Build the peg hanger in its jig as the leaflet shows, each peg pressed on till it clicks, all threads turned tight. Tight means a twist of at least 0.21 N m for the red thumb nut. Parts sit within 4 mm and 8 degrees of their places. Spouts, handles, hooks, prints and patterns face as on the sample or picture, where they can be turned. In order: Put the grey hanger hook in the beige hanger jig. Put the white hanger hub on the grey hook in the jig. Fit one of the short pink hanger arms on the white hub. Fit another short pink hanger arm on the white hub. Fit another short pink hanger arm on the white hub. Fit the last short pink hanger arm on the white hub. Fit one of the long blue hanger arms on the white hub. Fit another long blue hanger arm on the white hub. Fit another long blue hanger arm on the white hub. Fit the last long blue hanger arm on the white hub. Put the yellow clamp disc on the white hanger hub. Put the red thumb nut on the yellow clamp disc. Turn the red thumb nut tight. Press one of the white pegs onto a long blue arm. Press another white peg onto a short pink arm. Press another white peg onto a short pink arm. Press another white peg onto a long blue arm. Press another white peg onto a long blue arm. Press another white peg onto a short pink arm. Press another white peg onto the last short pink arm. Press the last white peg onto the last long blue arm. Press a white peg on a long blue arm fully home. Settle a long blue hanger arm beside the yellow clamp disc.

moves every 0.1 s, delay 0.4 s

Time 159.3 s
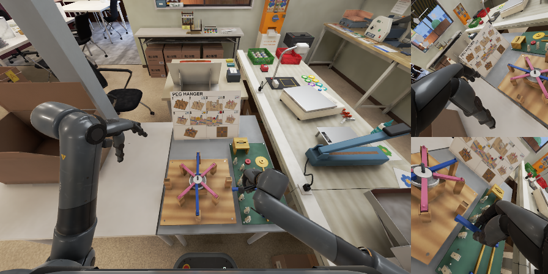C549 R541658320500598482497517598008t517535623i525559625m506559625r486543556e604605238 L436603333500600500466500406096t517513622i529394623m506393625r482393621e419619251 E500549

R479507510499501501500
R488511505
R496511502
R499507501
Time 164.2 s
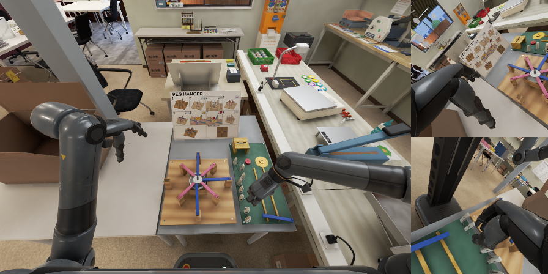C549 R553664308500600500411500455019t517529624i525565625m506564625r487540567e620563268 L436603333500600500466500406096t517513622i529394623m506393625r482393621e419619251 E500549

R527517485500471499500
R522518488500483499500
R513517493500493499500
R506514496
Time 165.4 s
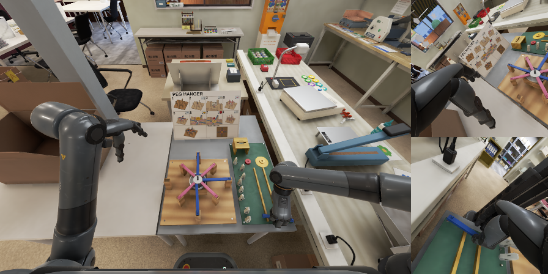C549 R575679296500600500484500401019t517529624i525565625m506564625r487540567e617570272 L437603333500600500466500406096t517513622i529394623m506393625r482393621e419619251 E500549

R500502500
R500504500
R500508500
R500511500
R500510500
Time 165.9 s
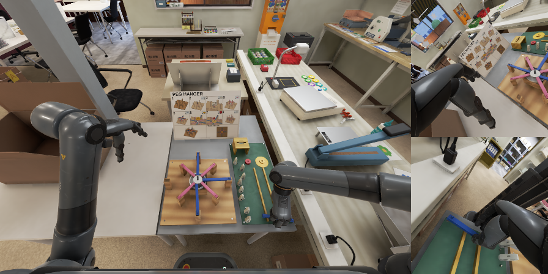C549 R575678296500600500485500401019t517529624i525565625m506564625r487540567e617570272 L437603333500600500466500406096t517513622i529394623m506393625r482393621e419619251 E500549

R500507500
hold
hold
Rt500503500i500497500m500497500
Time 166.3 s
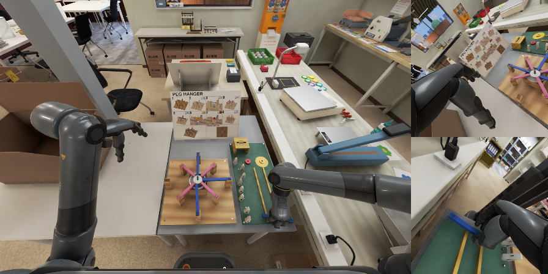C549 R575682296500600500485500401019t517529624i525565625m506564625r487540567e616572273 L437603333500600500466500406096t517513622i529394623m506393625r482393621e419619251 E500549

R500500500t500505500i499495500m500495500
Rt500505500i499494500m500495500
Rt500505500i499494500m500495500
Rt500504500i499494500m500495500
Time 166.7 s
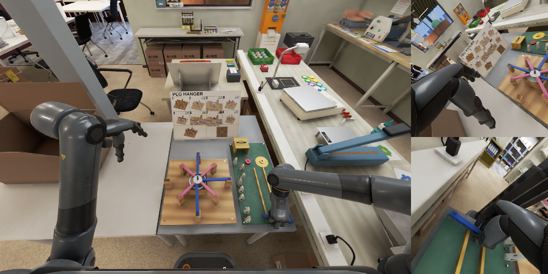C549 R575683296500600500485500401019t517529624i525565625m506564625r487540567e615574273 L437603333500600500466500406096t517513622i529394623m506393625r482393621e419619251 E500549

Rt500502499i500498499m500499499
Rt501506498i500497498m500498498r500500499
Rt501510497i500496498m500497498r500500497
Rt501511496m500496498
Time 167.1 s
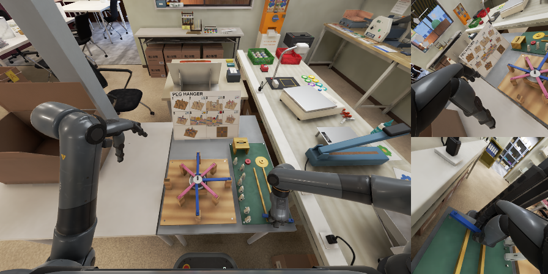C549 R575683296500600500485500401010t517533624i525559625m506559625r487540567e615574273 L437603333500600500466500406096t517513622i529394623m506393625r482393621e419619251 E500549

Ri500495498m500495498r500500497
Rt501510497i499494498r500500497
Rr500500497
Rr500500497
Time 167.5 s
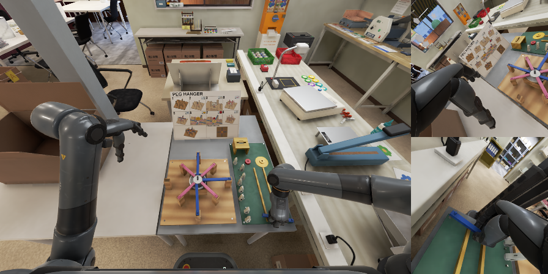C549 R575684296500600500485500401008t517534623i525559625m506559624r487540565e615574273 L436603333500600500466500406096t517513622i529394623m506393625r482393621e419619251 E500549

R500498500
R499490500r500500497
R497481501500501500500e504486501
R488472504500504500500
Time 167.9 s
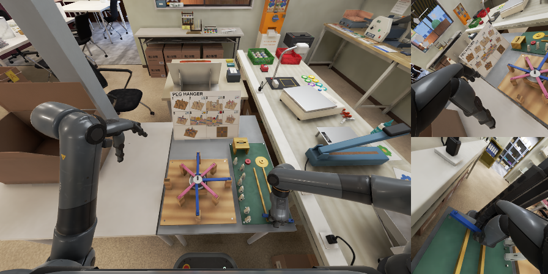C549 R575684296500600500485500401008t517535623i525559625m506558624r487540562e615574273 L437603333500600500466500406096t517513622i529394623m506393625r482393621e419619251 E500549

R478468507500509499500r500501499
R465469511501521499500
R456472515503532499500
R452477516503539498500r500501499
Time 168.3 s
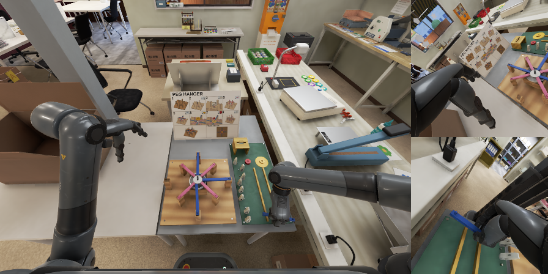C549 R574678296500600500484500401008t517535623i525559625m506558624r487540558e616571273 L436603333500600500466500406096t517513622i529394623m506393625r482393621e419619251 E500549

R452481516503542497500
R451485516503544497500
R451487516503544497500e498502503
R452488516502542497500e496506505
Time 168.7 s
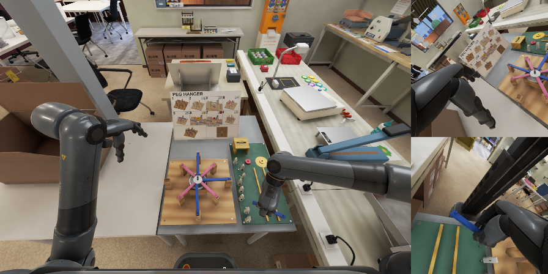C549 R558665302502600503451504413008t517535623i525559625m506558624r487541558e617566273 L437603333500600500466500406096t517513622i529394623m506393625r482393621e419619251 E500549

R452488517502542497500e493511507
R451488517501543496500e489521508
R450487517501543496500
R450487518500543496500
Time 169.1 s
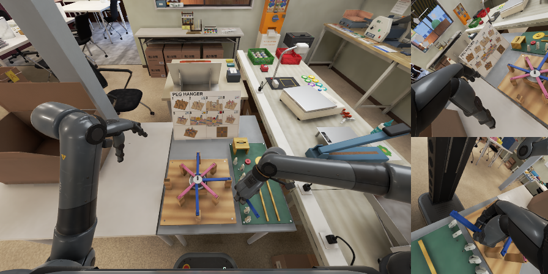C549 R538659309511599503409511459008t517535623i525559625m506558624r487542557e617566274 L437603333500600500466500406096t517513622i529394623m506393625r482393621e419619251 E500549

R450487519500544496500
R450488519499544496500
R451489519498544497500
R451491520498544497500
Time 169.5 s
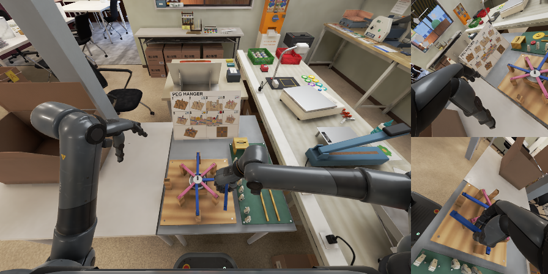C549 R517653316517598495404517520008t517535623i525559625m506558624r487542557e612574278 L436602333500600500466500406096t517513622i529394623m506393625r482393621e419619251 E500549

R451494519498543497500
R450501519497540498500
R452509518497535498500
R462518514498525498500
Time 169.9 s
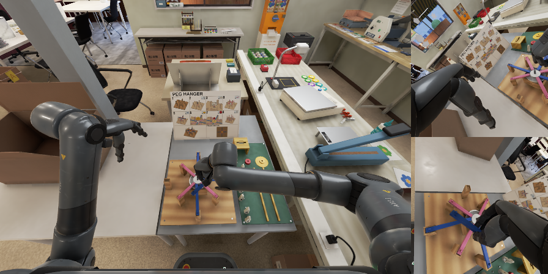C549 R497648323514597480436524573008t517535623i525559625m506558624r487542557e595590285 L437602333500600500466500406096t517513622i529394623m506393625r482393621e419619251 E500549

R475524509500514499500e467505501
R488525504501506500500e484503499
R496521501
R500514500
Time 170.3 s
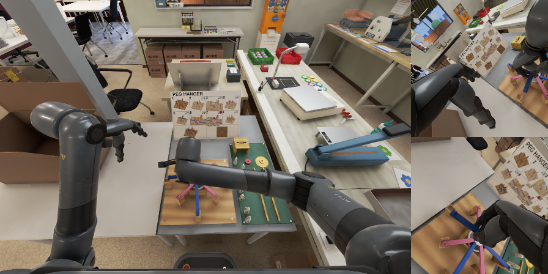C549 R476649330503595470483530594008t517535623i525559625m506558624r487542557e569600291 L437603333500600500466500406096t517513622i529394623m506393625r482393621e419619251 E500549

R500509500
hold
hold
hold
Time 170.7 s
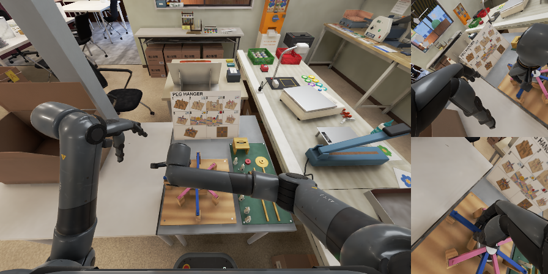C549 R471659332501595470491530595008t517535623i525559625m506558624r487542557e559602291 L436603333500600500466500406096t517513622i529394623m506393625r482393621e419619251 E500549

hold
hold
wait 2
R499501499
R499504499501501500500
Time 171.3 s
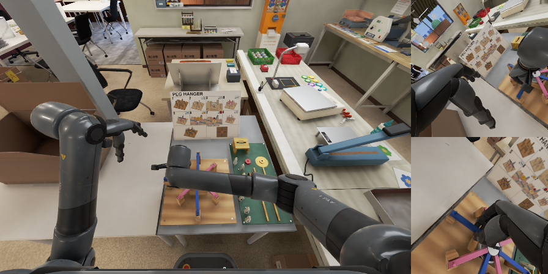C549 R471660332501595470491530595008t517535623i525559625m506558624r487542557e559602291 L437603333500600500466500406096t517513622i529394623m506393625r482393621e419619251 E500549

R500509499
R501512499502502500500
R501510498508505500500
R500505497516507500500t501507498i500495499m500497499r500501500
R500502495520502500500t500502500i500498500m500499500
R500502495519497500500t500499500i500501500m500501500r500499500
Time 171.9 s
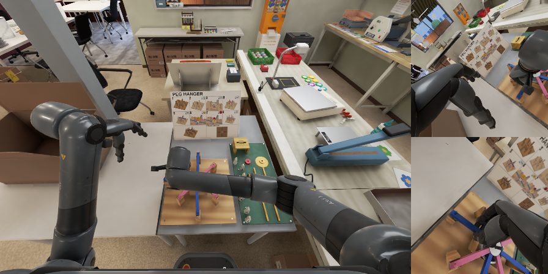C549 R471662332501596471492529595008t517535623i525559625m506558624r487542557e559603290 L437603333500600500466500406096t517513622i529394623m506393625r482393621e419619251 E500549

R500502497511497501500t500499500i500502500m500501500r500499500
R500501499504499501500t500499500m500502500
Rt500498500i500502500m500503500
Rt500497500i500503500m500503500
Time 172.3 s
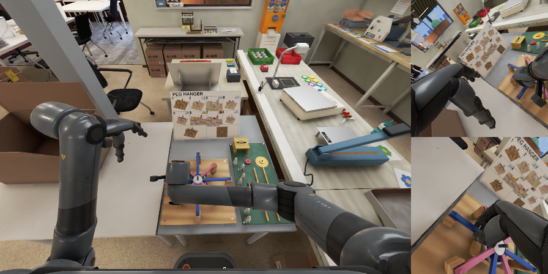C549 R471665331500600490498510599009t517534623i525559625m506559625r486542557e560606287 L437603333500600500466500406096t517513622i529394623m506393625r482393621e419619251 E500549

Ri500504500m500503500r500500502
Rr500499505
R500498500t500499500m500502500r500499505
R501490500m500501500r500499506e502496505
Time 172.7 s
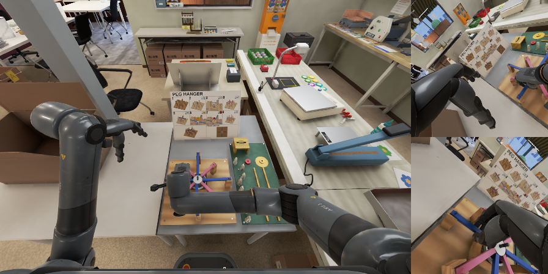C549 R471665331499600501495499600012t517533624i525561625m506560625r487541557e561607286 L436603333500600500466500406096t517513622i529394623m506393625r482393621e419619251 E500549

R503481501r500500505
R511474504r500500504
R521471507500501500500
R538476514500504499500
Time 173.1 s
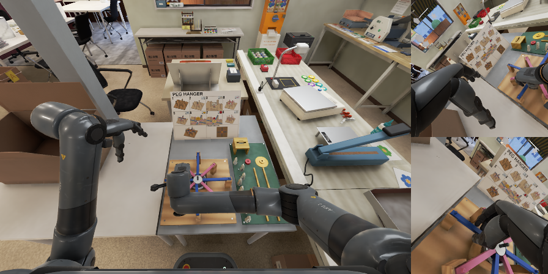C549 R471665331499600500495499600018t517530624i525565625m506564625r487541561e561607286 L437603333500600500466500406096t517513622i529394623m506393625r482393621e419619251 E500549

R550486518500507499500r500500501e537490497
R557497521499509500500e541490493
R559504522499509500500t500497500i500502500m500503500e539491489
R560508522500510500500t500492500i501507500m500508500e536492486
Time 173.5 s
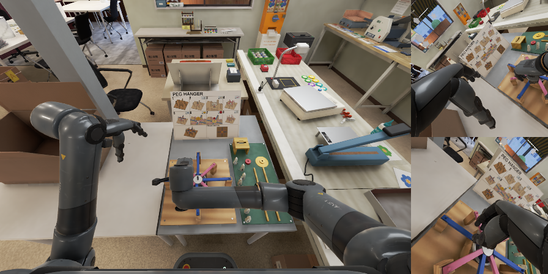C549 R476655333499600501496499600019t517530624i525565625m506564625r487540566e567604288 L437603333500600500466500406096t517513622i529394623m506393625r482393621e419619251 E500549

R559511521500510500500m500507500e533491485
R559512521500510499500e529490486
R560512521500510499500e526489487
R560512522500510499500e524489487
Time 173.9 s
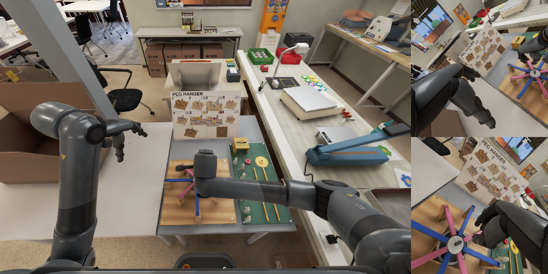C549 R499652341499600500507500600020t517529624i525565625m506565625r487540567e583600285 L436603333500600500466500406096t517513622i529394623m506393625r482393621e419619251 E500549

R559511521500510500500e520490488
R558511521500510500500e517490490
R559512521500510500500e514491492
R559514521500509499500e511493494
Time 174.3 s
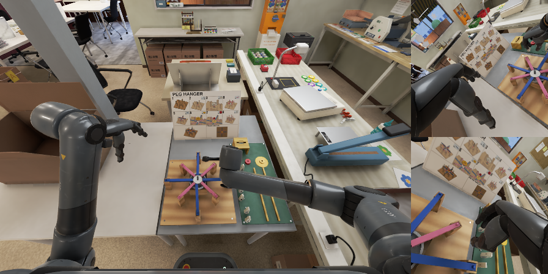C549 R524657351500600500522500598034t517522623i526572625m506572625r487540567e596596279 L437603333500600500466500406096t517513622i529394623m506393625r482393621e419619251 E500549

R557516520500509499500e507495496
R551518519501508500500e503497498
R544519516501506500500
R533520512
